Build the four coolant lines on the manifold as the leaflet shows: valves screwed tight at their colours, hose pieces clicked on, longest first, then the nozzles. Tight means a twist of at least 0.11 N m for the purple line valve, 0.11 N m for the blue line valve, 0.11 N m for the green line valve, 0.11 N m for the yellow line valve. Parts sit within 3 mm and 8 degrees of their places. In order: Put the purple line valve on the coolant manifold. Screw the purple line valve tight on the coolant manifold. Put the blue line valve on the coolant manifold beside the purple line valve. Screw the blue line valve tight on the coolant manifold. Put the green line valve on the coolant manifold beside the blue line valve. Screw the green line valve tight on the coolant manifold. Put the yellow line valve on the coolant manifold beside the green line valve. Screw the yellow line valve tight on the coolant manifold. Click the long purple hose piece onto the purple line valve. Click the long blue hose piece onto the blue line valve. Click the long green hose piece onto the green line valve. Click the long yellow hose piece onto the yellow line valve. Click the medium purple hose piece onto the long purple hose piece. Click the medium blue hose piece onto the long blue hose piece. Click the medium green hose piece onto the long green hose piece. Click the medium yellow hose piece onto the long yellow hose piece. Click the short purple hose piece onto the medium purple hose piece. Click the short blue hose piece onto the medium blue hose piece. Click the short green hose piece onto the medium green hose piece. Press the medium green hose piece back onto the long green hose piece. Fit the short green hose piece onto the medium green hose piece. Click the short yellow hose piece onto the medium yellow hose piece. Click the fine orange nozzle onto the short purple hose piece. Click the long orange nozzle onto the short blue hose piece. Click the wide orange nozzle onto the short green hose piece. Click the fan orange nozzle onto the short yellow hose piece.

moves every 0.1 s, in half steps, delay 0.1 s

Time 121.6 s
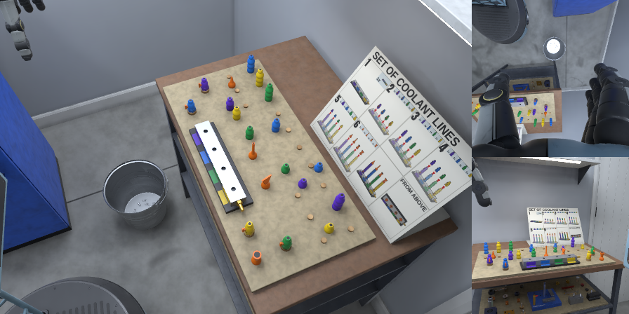C556 R370656445500600501474500597152t500408676i530590678m500590678r470590678e387531344

hold
B503500505
B512500518
B524501534
R501500503 B533501548
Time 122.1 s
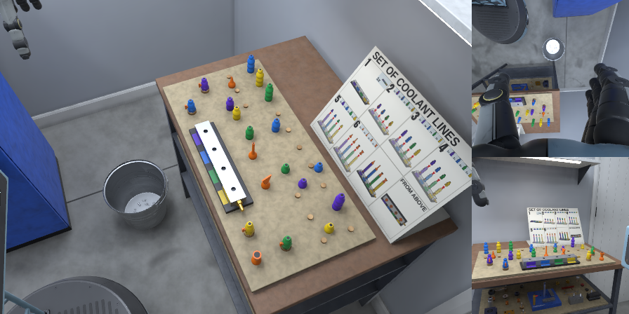C556 R367656446500600501470499596152t500408676i530590678m500590678r470590678e388531346

R497500501 B539502556
B542502561
B541502559
B536502552
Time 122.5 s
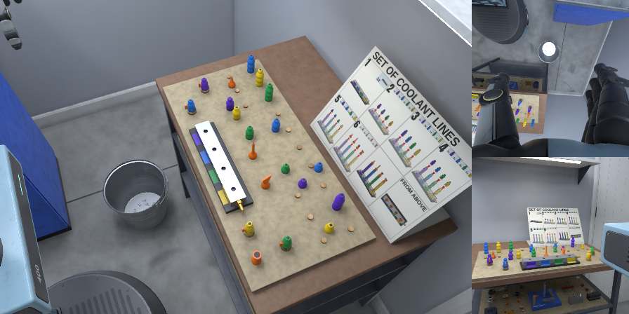C556 R356656454500600501455500589152t500408676i530590678m500590678r470590678e393531357

B528501540
B517501523
R503500500
R504500498
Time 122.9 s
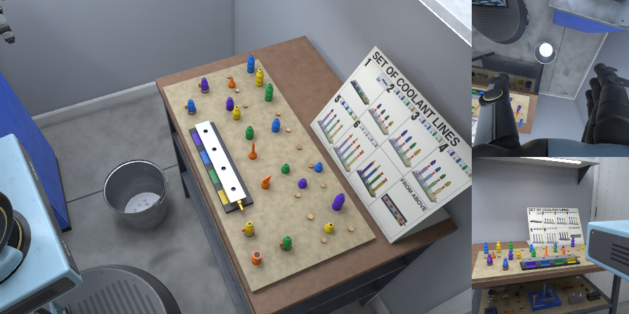C556 R348656457500600501446500584152t500408676i530590678m500590678r470590678e395531367

hold
hold
hold
R498498499
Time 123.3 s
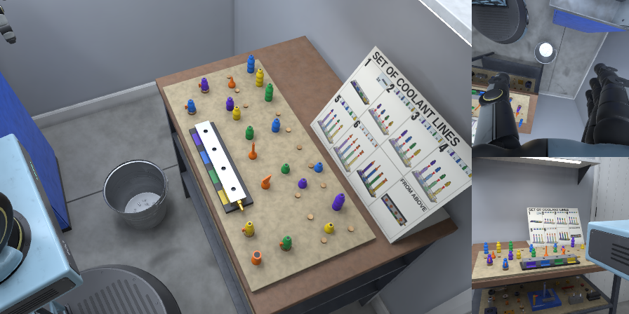C556 R349656457500600501446500584152t500408676i530590678m500590678r470590678e396531367

hold
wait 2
Ri500502499r500501499
Ri500509496r500509496
Ri500517491r500517491
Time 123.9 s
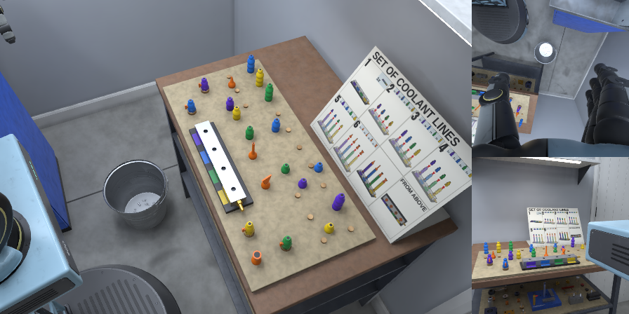C556 R349656457500600501446500584152t500408676i530591678m500590678r470591678e396531366

Ri500522488r500526485
Ri500519488r500521487
Ri500516489r500515490
Ri500512490r500510492
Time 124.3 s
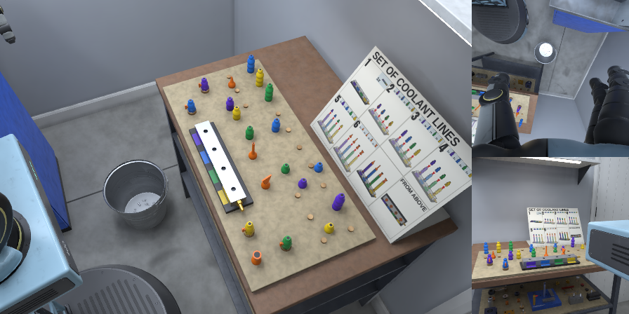C556 R349656457500600501446500584152t500407676i530613666m500590678r470615665e396531366

hold
hold
R512496501t500503500i500502499m500498500
R526492502500498500500t500506500m500494500
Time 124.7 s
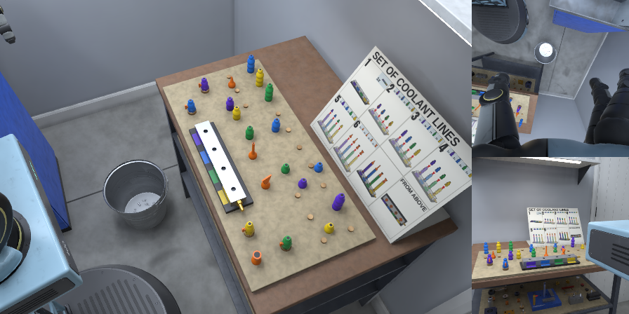C556 R349656457500600501446500584152t500407676i530624657m500590678r470623659e396531366

R548494503500494500500t500509500m500491500r500502498
R566502504502492501500t500510500m500490500
R587508510500492503500t500510499m500490499
R602512510499492502500t500508499m500490499
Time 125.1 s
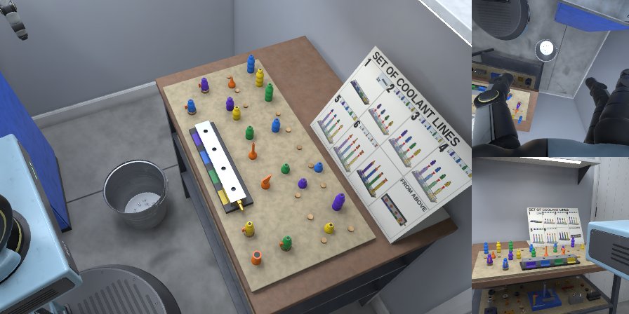C556 R358655458500600501443499582140t500417676i530625657m500580679r470622659e399530364

R612518510500490500500t500507500m500490500
R612520510502488501500t500506500m500490500
R612522510502490501500t500507500m500489500
R614524510502490501500t500507500m500489500
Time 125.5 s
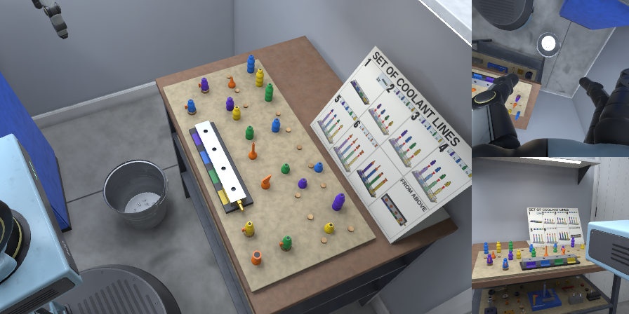C556 R382659460498600501436498577118t500426676i530625657m500567678r470622659e409531363

R612526510500490500500t500508500m500489500
R610528509500490500500t500508499m500489500
R607532510503490500500t500509500m500489500
R606532511503490500500t500509500m500488500
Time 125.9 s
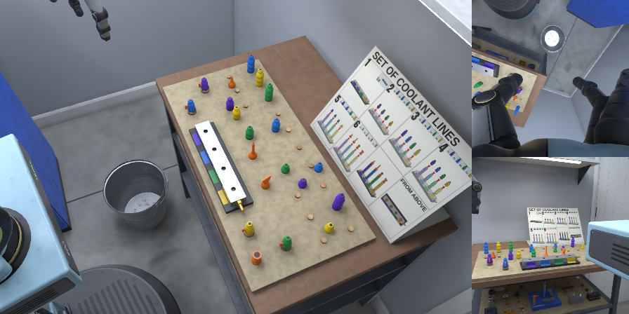C556 R406665462497600501430497572096t500434676i530625657m500554678r470622659e420534363

R604532510500490500500t500509500m500488500
R602536510500490500500t500509500m500488500
R600540509503490500500t500509500m500489500
R598540508503490500500t500509500m500489500
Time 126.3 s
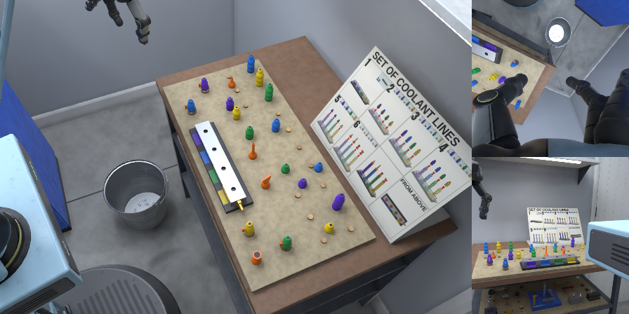C556 R429672464496600502425496566072t500444676i530625657m500540678r470622659e432540366

R596542508503492500500t500510500m500495500
R592548510502492501500t500511500m500496500
R586552508500492500500t500512500
R581554508501492498500t500512500m500498500
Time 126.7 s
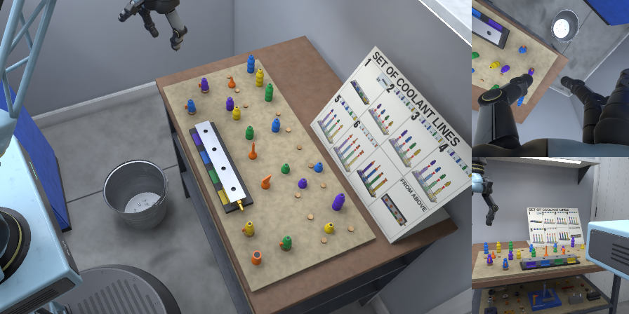C556 R450682466495600502420495560052t500455676i530625657m500531678r470622659e445548368

R572556506503494500500t500501500m500498500
R564556505503494500500t500507498i500497502m500488497r500501499e547546510
R554556505t500502500i500499500m500500501r500503497
R539552504501496498500t500505500i500501499m500503501r500503497
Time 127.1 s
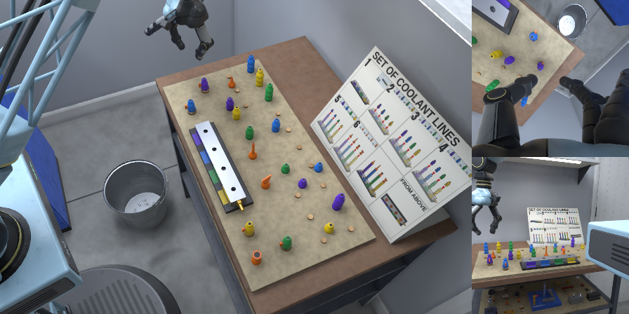C556 R466694467495600502417494556039t500463676i530624658m500526677r470622660e456559371

R528546503t500501500m500503501
R520542500501498498500t500503500m500502500r500504496
R512532501
R504524501r500505496
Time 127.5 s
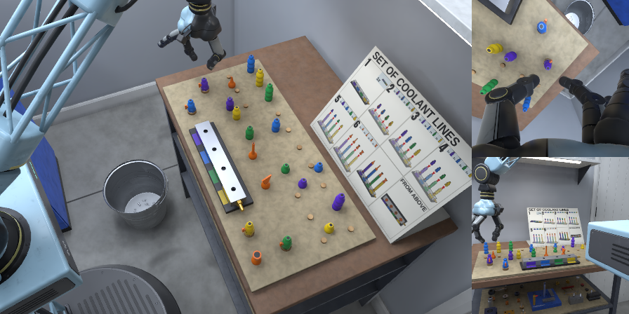C556 R473705468495600503416494554036t500467676i530625656m500527678r470621660e461567375

R503518500m500501500r500503497
R503514500t500501500r500503497
R501508498r500501499
hold
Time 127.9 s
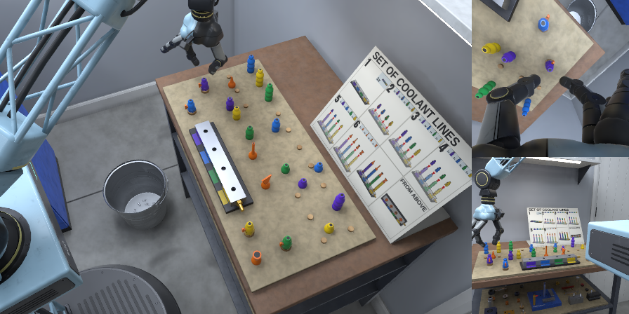C556 R474709468495600503416495554036t500469676i530625657m500528678r470624657e462569376

hold
R500500500
R500502500
R498508499
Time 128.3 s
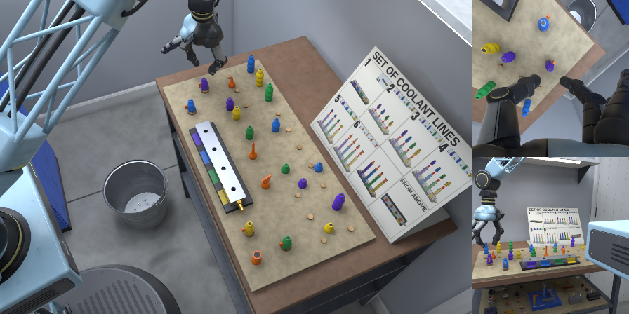C556 R474710468495600503416495554036t500469676i530625657m500528678r470625657e462569376

R498518499
R497536500
R497550500
R499552502
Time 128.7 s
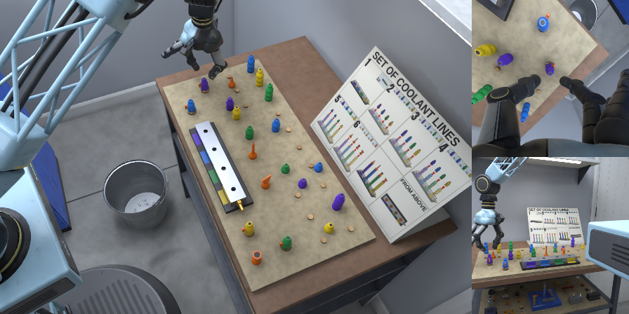C556 R474716468495600503416495554036t500469676i530625657m500528678r470625657e463571378

R500548500
R501536498
R500522497
R498508499
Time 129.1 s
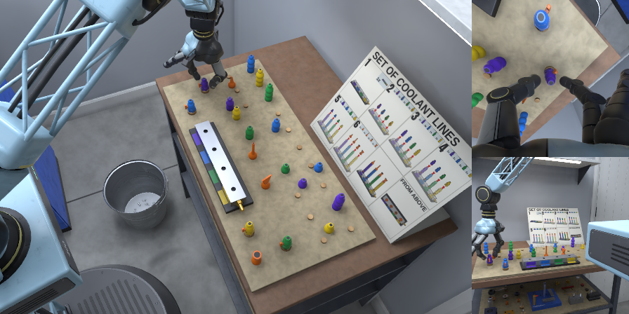C556 R474725468495600503416495554036t500469676i530625657m500528678r470625657e464577381

R500502500
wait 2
Rt500501500m500498500
Rt500505500m500494500
Rt500508500m500491500
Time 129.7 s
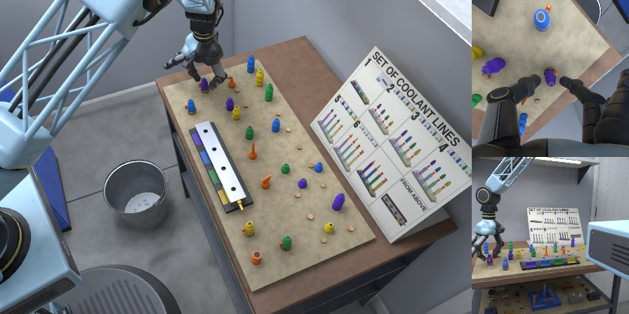C556 R474726468495600503416495554034t500470676i530625657m500528678r470625657e464578382

Rt500511500m500489500
Rt500511500m500494500
Rt500505500m500494500
Rt500504498i500499501m500490496r500498501
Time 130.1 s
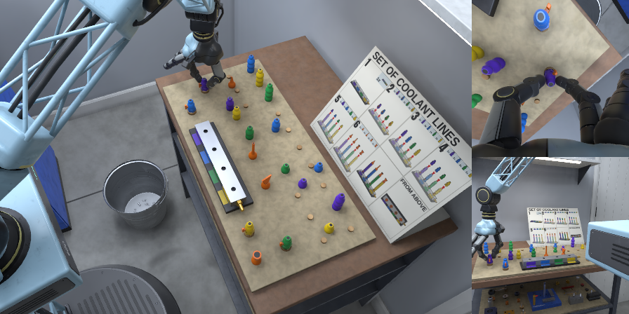C556 R474726468495600503416495554017t500479676i530625657m500520679r470625657e464578382

Rt500513493i500493506m500473487r500494505
R500498500t500523488m500461478r500493506
R500486500t500526488i500492506m500461478r500492506
R500470497t500526487i500492506m500460477r500492506
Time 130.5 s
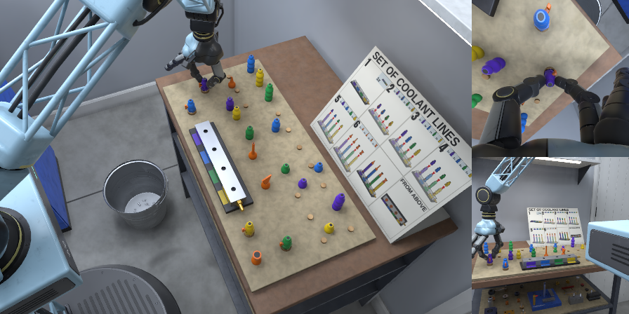C556 R474725468495600503416495554014t500479675i530619662m500517677r470619662e464578382

R500450483t500527487i500492506m500459476r500492506
R502438464i500492505r500492505
R505436432i500492505r500492505
R508444402i500492505r500492505
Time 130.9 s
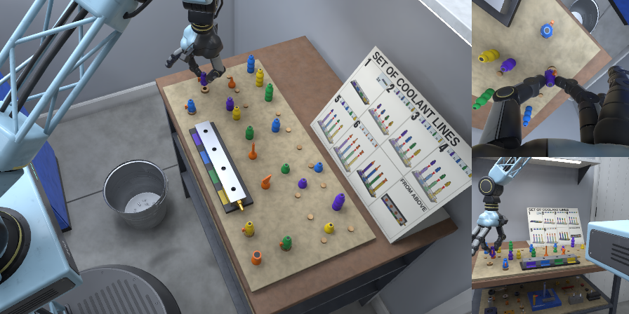C556 R474714463496600503416495554014t500480675i530609669m500517677r470609669e463570376

R509456383i500492505r500492505
R509470377i500492505r500492504
R507484386i500494503r500493503
R508492399
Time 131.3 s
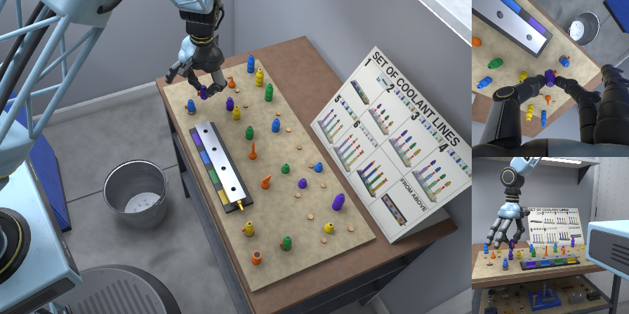C556 R475706438496600504416495554014t500480675i530600674m500517677r470599674e461555358

R506500418499502502500r500497502
R506506435i500497501r500498501
R504510458
R501512478
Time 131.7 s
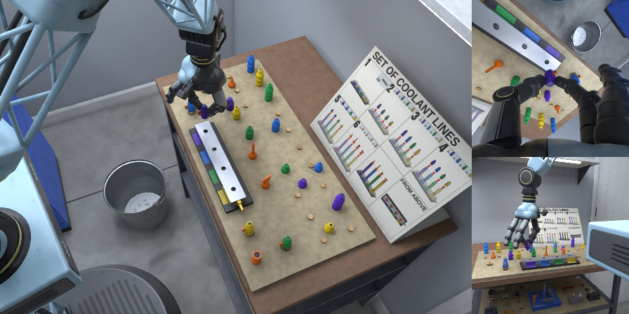C556 R476706420495600504416494554014t500480675i530595676m500517677r470595676e460548346

R500510490
hold
R501500498499500502500
hold
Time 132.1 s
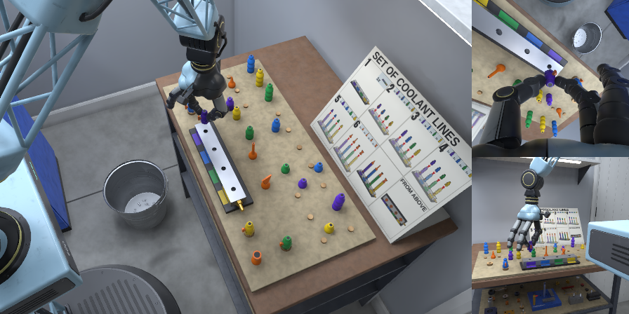C556 R476708419495600503416494554014t500480675i530595676m500517677r470595676e461548346

hold
R498508503497500498500
R496518505496500495500
R496530505496500495500
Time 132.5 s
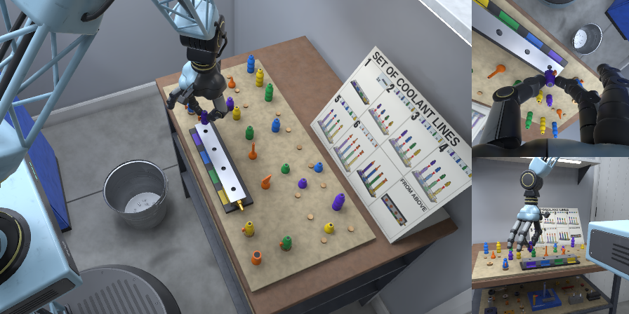C556 R476709419496600502416495554014t500480675i530595676m500517677r470595676e461549347

R497536500
R500530500498500499500
R500520500
R500510500
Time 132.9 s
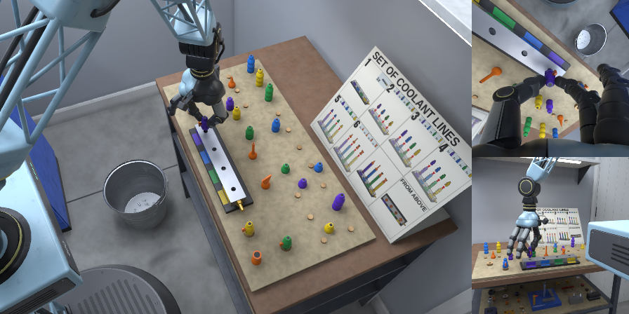C556 R476716420497600500416498555014t500480675i530595676m500517677r470595676e462552353

hold
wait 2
R498500499
R498502499
R498504499
